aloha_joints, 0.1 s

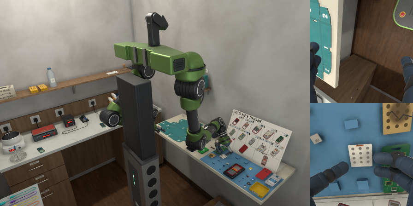R joints -20 8 80 -39 -102 -72, 480 -151 931, 0 -3 -100, 2 100 -3, 35, tips 0 -27 130, 12 25 131, -12 25 131. L joints 8 -56 137 0 -94 0, 160 232 1010, 45 6 -89, -88 -13 -45, 126, tips 0 75 145, 12 -74 147, -12 -74 147. Torso joints 831. Base. Camera -585 -946 1931, 49 77 -41, 83 -55 -6
[0.137, -0.978, 2.392, 0.001, -1.643, 0.005, 1.00, 0.000, 0.075, 0.145, 0.012, -0.074, 0.147, -0.012, -0.074, 0.147, -0.352, 0.133, 1.390, -0.688, -1.777, -1.262, 0.28, 0.000, -0.027, 0.130, 0.012, 0.025, 0.131, -0.012, 0.025, 0.131, 0.831, 0.000, 0.000, 0.000]

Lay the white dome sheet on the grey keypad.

[0.132, -0.978, 2.392, 0.001, -1.643, 0.010, 1.00, 0.000, 0.075, 0.145, 0.012, -0.074, 0.147, -0.012, -0.074, 0.147, -0.353, 0.143, 1.334, -0.681, -1.749, -1.225, 0.27, 0.000, -0.026, 0.129, 0.012, 0.025, 0.131, -0.012, 0.025, 0.131, 0.831, 0.000, 0.000, 0.000]
